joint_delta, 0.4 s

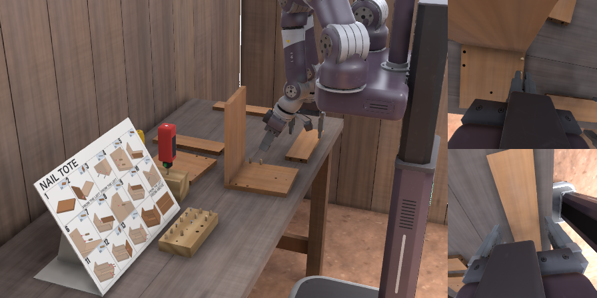R joints 6 21 87 84 0 -13 84, 236 -207 815, 1 0 -100, -100 0 -1, 91. L joints -47 42 51 100 32 -36 17, 315 15 845, 43 0 -91, -1 -100 0, 9. Torso joints 823. Base. Camera -204 1730 1663, 33 -85 -42, -93 -36 0

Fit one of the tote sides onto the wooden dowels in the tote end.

R504620472443499465497500 L500502492507499499502501 T499
